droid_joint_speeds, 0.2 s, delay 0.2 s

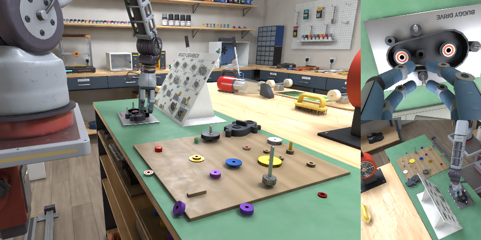R joints -48 49 99 10 34 -39, 584 446 44, -8 5 -100, 20 98 3, 15, tips 18 -16 147, 18 16 147, -18 16 147, -18 -16 147. Torso joints 520. Base. Camera 288 -566 289, 39 88 -27, 91 -41 0

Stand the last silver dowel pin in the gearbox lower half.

[0.00, 0.05, -0.01, 0.01, -0.03, -0.01, 0.87, 0.000, 0.000, 0.000, 0.000, 0.000, 0.000, 0.000, 0.000, 0.000, 0.000, 0.000, 0.000, 0.000, 0.000, 0.000, 0.00]
